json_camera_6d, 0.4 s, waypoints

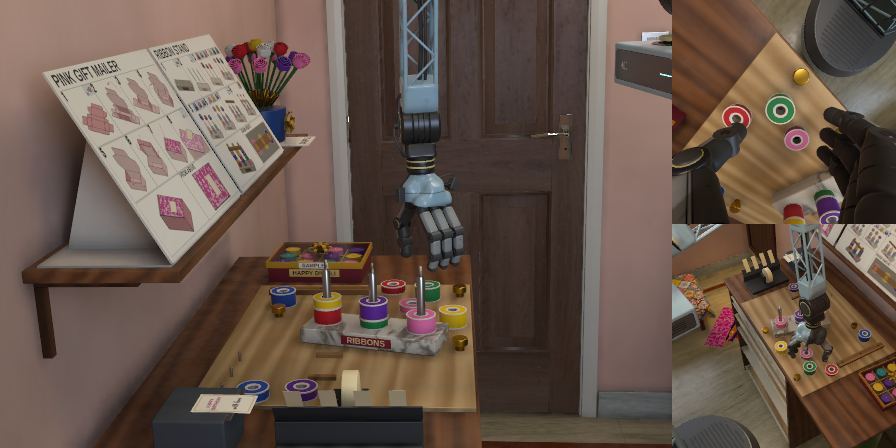R 189 63 1985, 6 97 22, 55 15 -82, 100, tips 0 -63 176, 30 60 178, 0 60 178, -30 60 178. Camera 680, -4 -97 -25
{"arm": {"position": [0.189, 0.063, 1.985], "rotation": [0.830, -0.173, 0.530, 0.554, 0.152, -0.818], "gripper": 0.100, "thumb": [0.000, -0.063, 0.176], "index": [0.030, 0.060, 0.178], "middle": [0.000, 0.060, 0.178], "ring": [-0.030, 0.060, 0.178]}}

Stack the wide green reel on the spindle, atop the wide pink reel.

{"arm": {"position": [0.196, 0.091, 2.003], "rotation": [0.823, -0.176, 0.541, 0.565, 0.152, -0.811], "gripper": 0.100, "thumb": [0.000, -0.062, 0.176], "index": [0.030, 0.060, 0.178], "middle": [0.000, 0.060, 0.178], "ring": [-0.030, 0.060, 0.178]}}
